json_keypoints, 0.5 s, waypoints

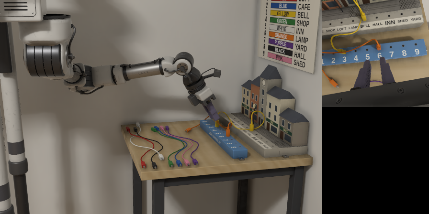R 781 226 107, 52 3 -85, 12 -99 3, 21. Base. Camera 318 -1146 517, 19 95 -25, 98 -19 0
{"arm": {"points": [718.7, 222.2, 209.3, 778.4, 246.5, 106.0, 783.4, 206.1, 107.4]}, "base": [0.0, 0.0, 0.000]}

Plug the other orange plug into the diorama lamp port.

{"arm": {"points": [737.3, 343.2, 227.0, 733.5, 368.6, 105.4, 765.6, 312.6, 110.0]}}
